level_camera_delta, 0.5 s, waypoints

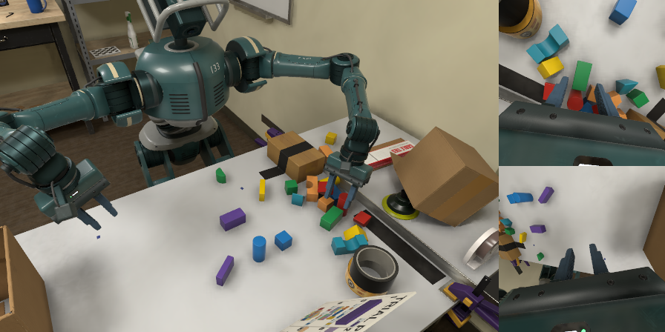R -294 506 466, 24 95 21, -71 31 -63, 29. L 244 657 672, -17 97 -19, -74 0 67, 50. Base. Camera 744, 0 63 78, 100 0 0

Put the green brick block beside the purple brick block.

R500500500 L488562487501500499500 B500500500
